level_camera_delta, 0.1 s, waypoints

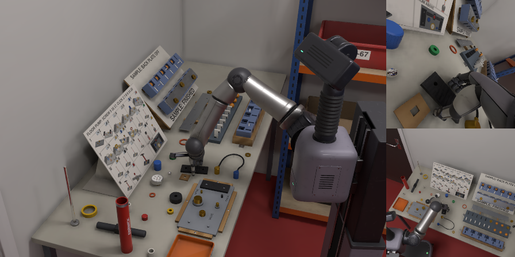R 9 1114 1476, 0 100 1, 13 -1 99, 56, tips 13 5 105, 18 73 105, 3 74 105, -11 74 103. Base. Camera 1126, 0 53 85, 100 0 0

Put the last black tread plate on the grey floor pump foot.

R500502500500500500498t500502500i500498500m500498500r500498500 B501501500
